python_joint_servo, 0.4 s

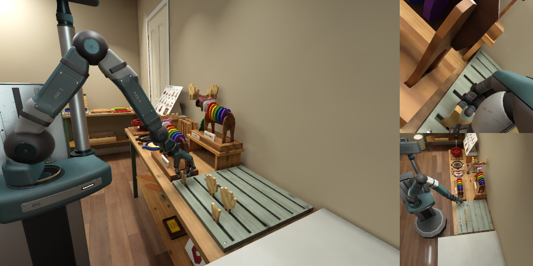R joints -69 27 124 -8 0, 228 475 841, 0 0 -100, 36 93 0, 24, tips 15 27 125, 24 66 126, 6 67 125. Torso joints 574. Base. Camera 789 -92 1254, -62 74 -26, 76 64 3
arm.servo_j([-1.201, 0.470, 2.169, -0.140, 0.000])
arm.gripper.move(0.024)
arm.move_thumb(0.015, 0.027, 0.125)
arm.move_index(0.024, 0.066, 0.126)
arm.move_middle(0.006, 0.067, 0.125)
torso.move(0.574)
base.move(0.000, 0.000, 0.000)

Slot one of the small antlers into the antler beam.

arm.servo_j([-1.202, 0.493, 2.171, -0.166, 0.000])
